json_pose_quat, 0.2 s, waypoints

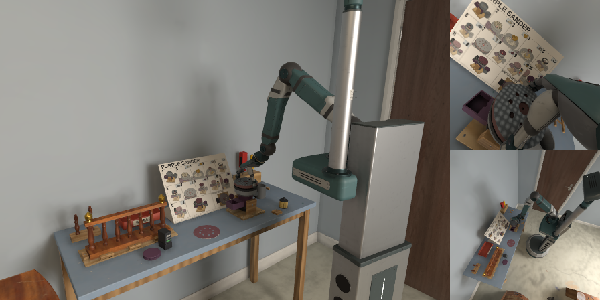R 534 157 167, 2 9 -100, 98 17 3, 96, tips 15 -21 118, 22 112 121, 4 111 123. Base. Camera -699 892 684, 87 -43 -23, -45 -90 0
{"arm": {"position": [0.534, 0.157, 0.167], "rotation": [0.022, -0.643, -0.765, -0.040], "gripper": 0.096, "thumb": [0.015, -0.021, 0.118], "index": [0.022, 0.112, 0.121], "middle": [0.004, 0.111, 0.123]}, "base": [0.000, 0.000, 0.000]}

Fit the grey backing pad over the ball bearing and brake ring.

{"arm": {"position": [0.533, 0.157, 0.175], "rotation": [0.023, -0.643, -0.765, -0.039], "thumb": [0.014, -0.015, 0.120], "index": [0.021, 0.104, 0.123], "middle": [0.004, 0.107, 0.124]}}
